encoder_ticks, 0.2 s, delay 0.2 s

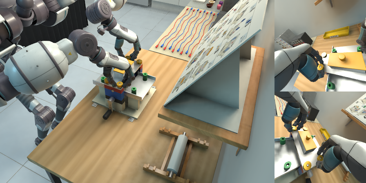R joints 127 51 -78 114 80 -68 27, 727 -99 974, 1 0 -100, 78 63 1, 22, tips 22 40 152, 34 83 154, 8 81 154. L joints 152 36 -105 123 76 -98 118, 666 91 974, -1 1 -100, -81 -59 0, 23, tips 21 -37 152, 35 -81 154, 8 -80 153. Torso joints 284. Base. Camera 1121 -716 1607, -32 65 -68, 89 45 1
3491,2627,1164,3347,2955,1276,2352,22,22,40,152,34,83,154,8,81,154,3781,2460,853,3443,2916,928,3394,23,21,-37,152,35,-81,154,8,-80,153,284,0,0,2048

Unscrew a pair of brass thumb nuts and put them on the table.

3518,2550,1136,3400,2742,1000,2926,22,22,38,152,34,81,154,9,82,153,3755,2598,881,3491,2854,1201,2920,22,21,-38,152,35,-82,154,8,-80,153,284,0,0,2048
